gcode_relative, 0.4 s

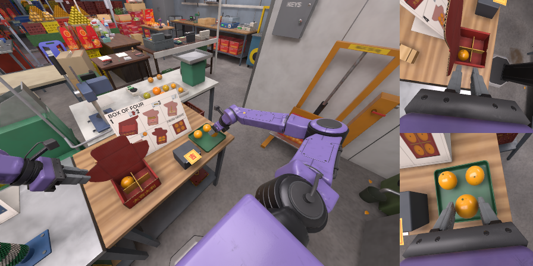R 515 -478 895, 48 6 -88, 12 -99 -1, 54. L 537 140 1033, 4 -48 -88, -99 -11 1, 24. Base. Head -38 46. Camera 113 -51 1480, 54 -43 -72, -62 -79 0

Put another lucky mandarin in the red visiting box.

T1 G91 G1 X-1.0 Y85.3 Z35.0 A0.4 B1.3 C2.4 S51.7
